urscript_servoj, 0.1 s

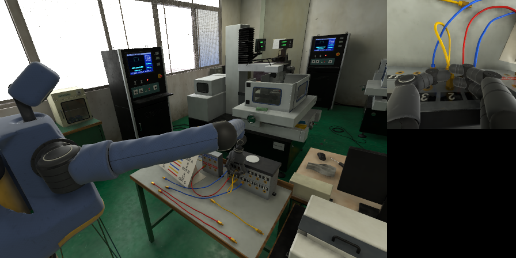R joints 96 39 -116 68 -70 19 29, 914 -406 985, -5 12 -99, -2 99 12, 0, tips 0 -14 159, 15 4 160, -15 14 162. Torso joints 836. Base. Camera -15 -938 1787, 67 63 -40, 66 -74 -7
servoj([1.6702, 0.6762, -2.0165, 1.1822, -1.2219, 0.3335, 0.5062])
rq_move(255)
set_thumb([0.000, -0.014, 0.159])
set_index([0.015, 0.004, 0.160])
set_middle([-0.015, 0.014, 0.162])
set_torso([0.836])
set_base([0.000, 0.000, 0.0000])

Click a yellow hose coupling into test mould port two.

servoj([1.6663, 0.6598, -2.0185, 1.1485, -1.2225, 0.3437, 0.4932])
set_thumb([0.000, 0.001, 0.150])
set_index([0.015, -0.007, 0.153])
set_middle([-0.015, -0.001, 0.154])
set_base([0.000, 0.000, -0.0001])
